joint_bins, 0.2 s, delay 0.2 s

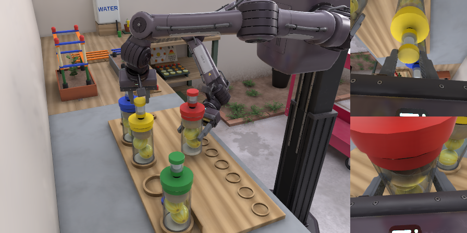R joints 64 26 -127 107 45 -44 -118, 462 72 129, 75 54 -38, 58 -81 0, 77. L joints 102 13 -112 51 -65 44 38, 631 43 275, -7 -44 -89, 99 -16 0, 39. Torso joints 805. Base. Camera 766 952 727, -24 -84 -49, -96 27 -1

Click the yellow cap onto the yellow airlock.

128 128 128 128 128 128 128 139 131 115 118 122 122 124 129 60 128 128 128 128
